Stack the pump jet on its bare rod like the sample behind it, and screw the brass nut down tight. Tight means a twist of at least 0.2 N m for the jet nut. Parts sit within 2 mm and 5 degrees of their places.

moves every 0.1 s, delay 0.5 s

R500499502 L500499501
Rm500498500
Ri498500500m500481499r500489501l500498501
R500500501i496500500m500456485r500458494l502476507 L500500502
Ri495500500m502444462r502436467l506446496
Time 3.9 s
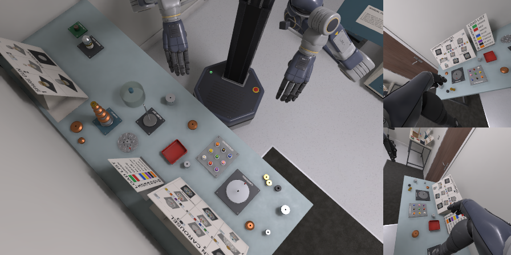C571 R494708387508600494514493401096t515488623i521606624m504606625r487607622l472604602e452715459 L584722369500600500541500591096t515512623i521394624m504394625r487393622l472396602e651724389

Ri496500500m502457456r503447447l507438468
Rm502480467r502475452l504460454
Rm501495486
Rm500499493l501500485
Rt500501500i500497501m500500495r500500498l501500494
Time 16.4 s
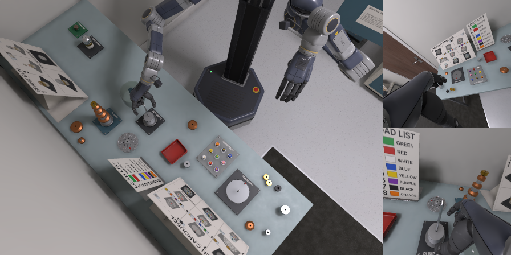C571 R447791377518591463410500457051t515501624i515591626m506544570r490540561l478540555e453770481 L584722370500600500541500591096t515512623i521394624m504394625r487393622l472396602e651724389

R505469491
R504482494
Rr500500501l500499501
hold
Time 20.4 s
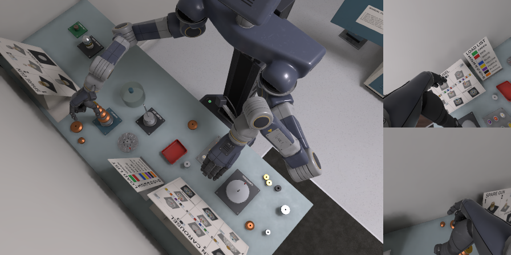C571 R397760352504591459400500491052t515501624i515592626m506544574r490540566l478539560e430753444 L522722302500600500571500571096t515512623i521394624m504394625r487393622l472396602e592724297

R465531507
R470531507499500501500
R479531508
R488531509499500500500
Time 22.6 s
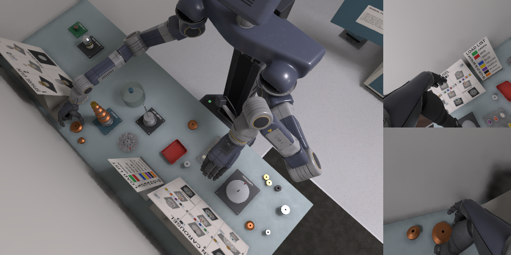C571 R359815365504591458400500490052t515501624i515592626m506544574r490540566l478539560e439771446 L521722302500600500571500571096t515512623i521394624m504394625r487393622l472396602e592724297

hold
R501503500t498495500i499504500
Rt498503500i499496500
R503500500i500495500
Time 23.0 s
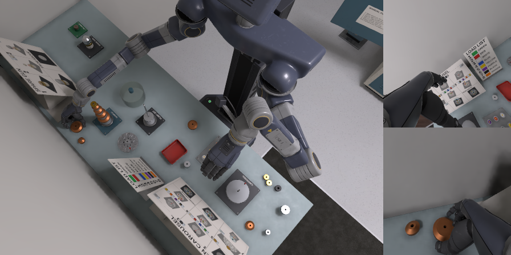C571 R360821365504591458400500490042t516507624i515585626m506544574r490541565l479539559e440773446 L522722302500600500571500571096t515512623i521394624m504394625r487393622l472396602e592724297

R502499500i500495500
R501499501t499504500i500495500
Ri500495500
Rt500504500i500495500
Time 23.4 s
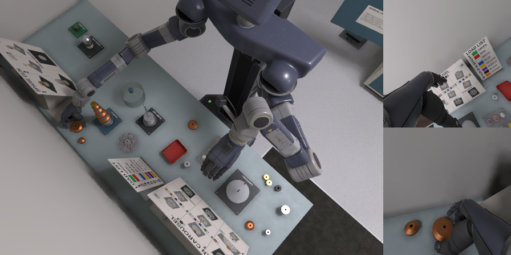C571 R360822365504591458400500490046t516506624i515590625m506544574r490540566l479539560e440773445 L521722302500600500571500571096t515512623i521394624m504394625r487393622l472396602e592724297

Ri500495500
Rt499499500i500495500
Rt499500500i500499500
Rt500507500i501494500m500500499r500500499l500500499
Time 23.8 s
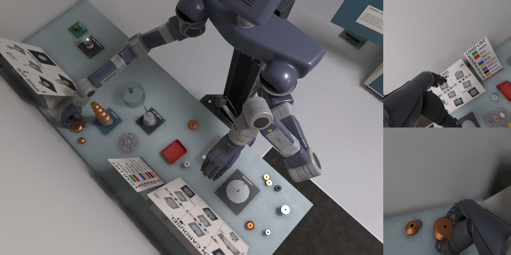C571 R360821365504591458400500490040t515509624i515584625m506544574r490540566l479539560e440773446 L522722302500600500571500571096t515512623i521394624m504394625r487393622l472396602e592724297

R501500500t500515499i501488499m500500497r500500497l500500497
Rt501519498i502483498l501500497
Rm500500497r500500497
Rt501520498i502482497m500500497r500500497l501501497e498496501
Rm500500497e494491504
Rm500500497r500500497e492487505
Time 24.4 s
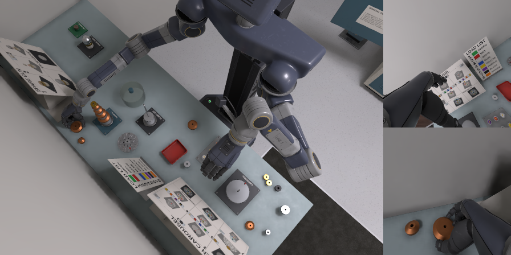C571 R360821365504591458400500490035t515511625i515579626m506544573r490540565l479539559e440773446 L522722302500600500571500571096t515512623i521394624m504394625r487393622l472396602e592724297

Rt501519497m500500497r500500497l500500498e491484505
Re490482505
Rm500500497r500501497l500500498e491482504
Re492482502
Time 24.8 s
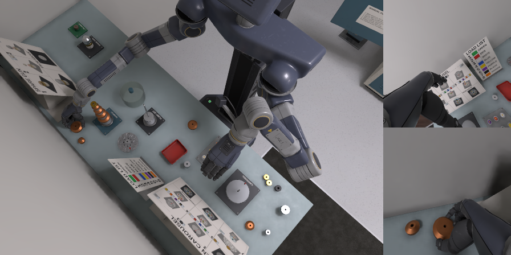C571 R360821365504591458400500490034t515512625i515578626m506544569r490540562l479540555e439771447 L522722302500600500571500571096t515512623i521394624m504394625r487393622l472396602e592724297

Rm500500497l500501498e492481500
Re492482499
Rm500501498r499501499
hold
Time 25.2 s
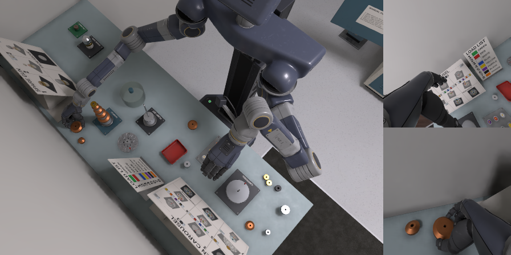C571 R360821365504591458400500490034t516512624i515578626m506544566r490540559l479540553e435764449 L522722302500600500571500571096t515512623i521394624m504394625r487393622l472396602e592724297

hold
R502488500r500501499l500501499
R504477499e496488505
R505468497e495484505
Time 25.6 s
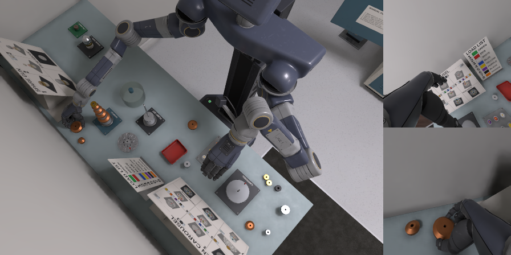C571 R360822365504591458400500490034t516512624i516578626m506544563r490541557l478541551e432757450 L522722302500600500571500571096t515512623i521394624m504394625r487393622l472396602e592724297

R506465497e496484505
R507464497e496484504
R506465497e496484502
R506465497e497483503
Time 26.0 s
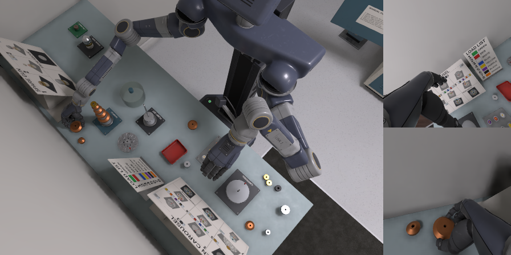C571 R361817364504591458400500490034t515512624i515578626m506545563r490542556l478542551e431755452 L521722302500600500571499571096t515512623i521394624m504394625r487393622l472396602e592724297

R506465497
R506466497
R507466497
R511467495t503519498r500501500e498482500
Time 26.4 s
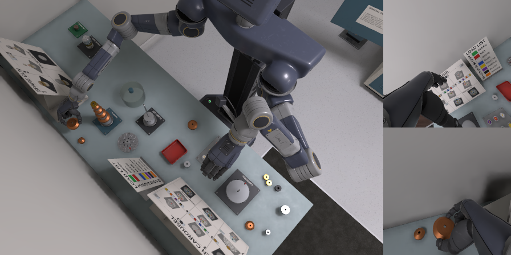C571 R363802363504591458400499490034t515512624i515578626m506545563r490543556l478542551e429747454 L522722302500600500571500571096t515512623i521394624m504394625r487393622l472396602e592724297

R517468491
R526471486
R534473481
R539474479e498483490
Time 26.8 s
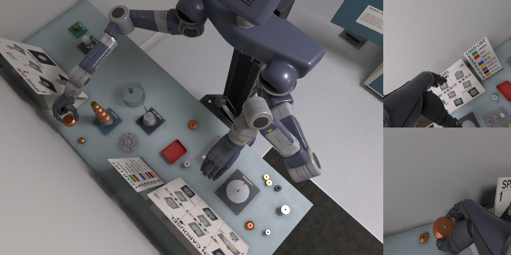C571 R365787361504591458400500490034t515512624i515578626m506545563r490543556l478542551e428741456 L521722302500600500571500571096t515512623i521394624m504394625r487393622l472396602e592724297

R541474480e498482487
R543477484e499486488
R546481487e500486492
R549487493e500490493
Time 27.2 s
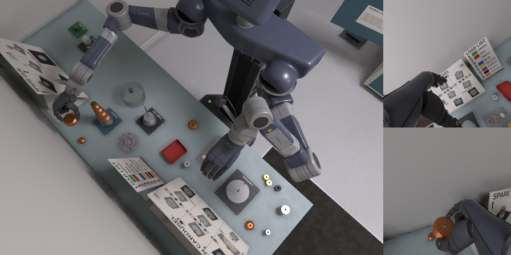C571 R376774355503591458400499491034t517512625i515578626m506545563r490543556l478542550e428734454 L521722302500600500571500571096t515512623i521394624m504394625r487393622l472396602e592724297

R550490499e500492496
R550495505e501491498
R550499511e501494501
R548502517e501497504
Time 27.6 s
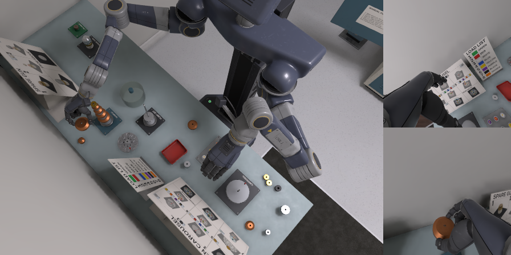C571 R395765347503591458400499491034t517512625i515578626m506545563r490543556l478542550e427726451 L522722302500600500571500571096t515512623i521394624m504394625r487393622l472396602e592724297

R546502523t500519497e501498507
R543504528e501500511
R541505531e502498511
R538506532e502499511
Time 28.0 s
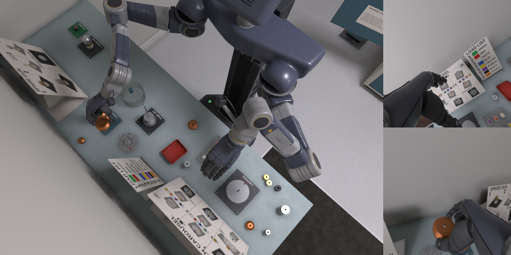C571 R417762349503591458400499491034t517512625i515578626m506545563r490543556l478542550e428723450 L522722302500600500571499571096t515512623i521394624m504394625r487393622l472396602e592724297

R534505532e502501511
R527504527e501502510
R520503521e501502507
R511502512e501500503
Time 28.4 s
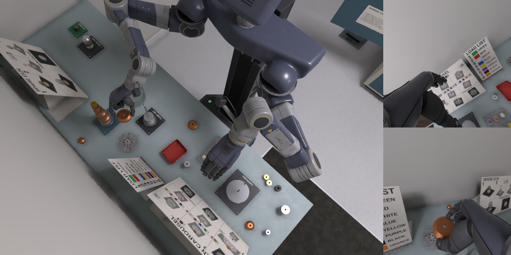C571 R437764360503590457400499491034t516512624i515578626m506545563r490543556l478542550e428722455 L522722302500600500571500571096t515512623i521394624m504394625r487393622l472396602e592724297

hold
hold
hold
R501507501500500499500
